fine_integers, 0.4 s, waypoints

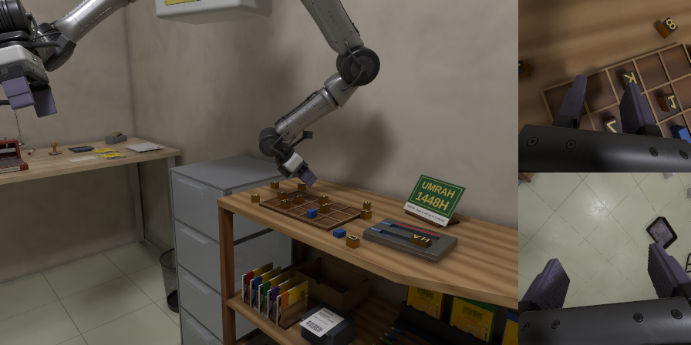R 517 -32 1203, 0 35 -94, 72 65 24, 94. L -136 251 941, -52 49 -70, 68 73 1, 42. Camera 889 738 1260, -81 -53 -26, -55 84 0
51728,-3232,120268,-11587,-27282,-4928,9400,-13648,25059,94138,-8733,-22128,-3745,4198

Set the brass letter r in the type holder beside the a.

51733,-3237,120270,-11601,-27280,-4933,9400,-20352,10556,93515,-3962,-23206,-1687,4198
